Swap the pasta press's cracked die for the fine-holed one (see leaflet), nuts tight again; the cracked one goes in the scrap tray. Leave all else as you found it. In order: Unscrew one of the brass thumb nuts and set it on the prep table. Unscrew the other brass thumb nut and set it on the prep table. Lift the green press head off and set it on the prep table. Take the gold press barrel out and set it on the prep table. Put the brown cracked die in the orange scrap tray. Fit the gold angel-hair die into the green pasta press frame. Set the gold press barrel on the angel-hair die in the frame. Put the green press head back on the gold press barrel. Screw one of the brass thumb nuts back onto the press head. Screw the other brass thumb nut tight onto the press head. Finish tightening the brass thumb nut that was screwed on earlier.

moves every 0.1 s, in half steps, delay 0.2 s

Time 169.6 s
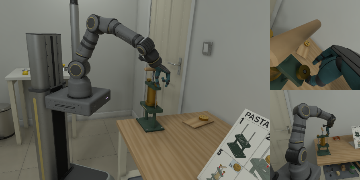C517 R536562478500600500594500533019t509518604i512563606m505536562e450494508

R483500529t509500501
R483500523t510503500
R497500486t507506500
R516498450t501504500
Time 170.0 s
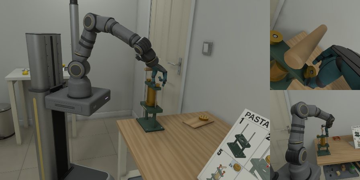C517 R533562481500600500594500533026t511511605i512563606m505536562e446493509

R541500447t497501500
R553500469t494502500
R540502501t495503499
R512500517
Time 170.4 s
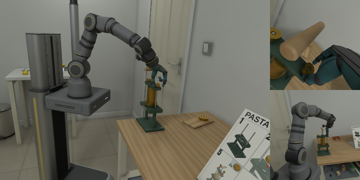C517 R534562477500600500594500533023t516514605i512563606m505536562e449494508

R488498515t500500499
R475498509t501499500
R471500508
R471500514t504497501
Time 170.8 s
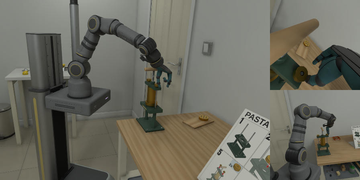C517 R539562478500600500594500533019t510518604i512563606m505536562e452495508

R478500522t506496501
R482500527t508497501
R483500529t509499501
R480500526t511502501
